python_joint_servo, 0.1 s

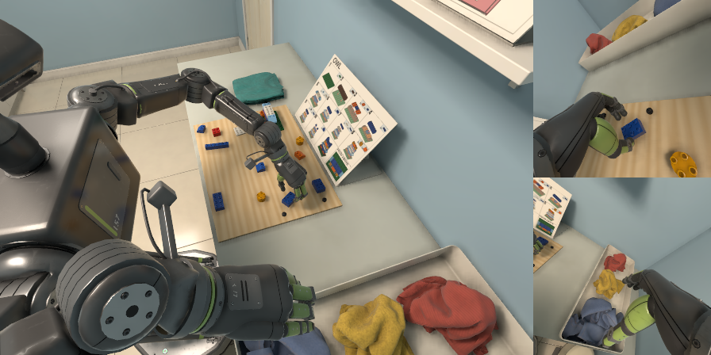R joints 3 124 27 128 -74 64 -128, 370 -262 414, 0 0 -100, 100 0 0, 96, tips 15 -12 123, 21 106 124, 4 106 125, -13 107 122, -28 104 102. L joints 64 45 -83 94 72 -42 -1, 513 133 60, 0 0 -100, -64 77 -1, 42, tips 15 -19 124, 24 -75 125, 6 -75 125, -10 -40 66, -21 -39 60. Torso joints 436. Base. Camera 377 -349 820, 7 59 -80, 99 -16 -3
right.servo_j([0.051, 2.171, 0.471, 2.238, -1.288, 1.115, -2.227])
right.gripper.move(0.096)
right.move_thumb(0.015, -0.012, 0.123)
right.move_index(0.021, 0.106, 0.124)
right.move_middle(0.004, 0.106, 0.125)
right.move_ring(-0.013, 0.107, 0.122)
right.move_little(-0.028, 0.104, 0.102)
left.servo_j([1.121, 0.790, -1.451, 1.644, 1.249, -0.741, -0.015])
left.gripper.move(0.042)
left.move_thumb(0.015, -0.019, 0.124)
left.move_index(0.024, -0.075, 0.125)
left.move_middle(0.006, -0.075, 0.125)
left.move_ring(-0.010, -0.040, 0.066)
left.move_little(-0.021, -0.039, 0.060)
torso.move(0.436)
base.move(0.000, 0.000, 0.000)

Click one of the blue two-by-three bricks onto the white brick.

left.servo_j([1.106, 0.780, -1.454, 1.623, 1.245, -0.725, -0.027])
left.gripper.move(0.043)
left.move_thumb(0.015, -0.018, 0.124)
left.move_index(0.024, -0.076, 0.125)
left.move_middle(0.006, -0.076, 0.125)
